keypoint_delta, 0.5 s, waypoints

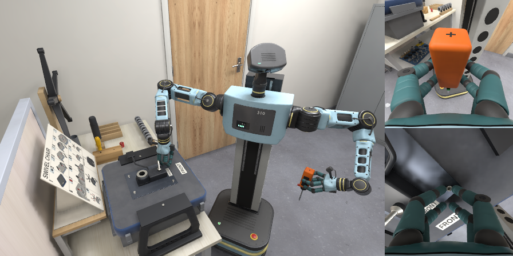R -152 756 885, 0 100 0, 32 0 95, 8, tips 18 -12 131, 19 13 131, -19 7 130, -19 -13 131. L 563 820 803, -72 40 57, 62 0 79, 35, tips 18 27 130, 19 -24 130, -19 -25 130, -19 26 131. Base. Camera 1635, -1 52 85, 100 2 0

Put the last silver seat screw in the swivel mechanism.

R500500500496500488504500512t500493500i500506500m500510501r500494500 L500500500491499488509499512t500472489i503539479m503541477r503461481 B500500500
